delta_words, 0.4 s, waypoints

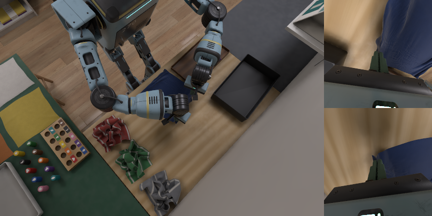R 76 948 272, 0 100 -1, -81 0 58, 2. L 168 948 417, -1 100 0, -91 -1 41, 2. Base. Camera 1004, 0 94 33, 100 0 0

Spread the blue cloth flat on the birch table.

R left 15 up 53 near 15 tipnear 3 cw 4 tipright 3 close 2 L left 2 up 53 near 25 tipnear 3 cw 9 tipright 4 close 2 B500500500
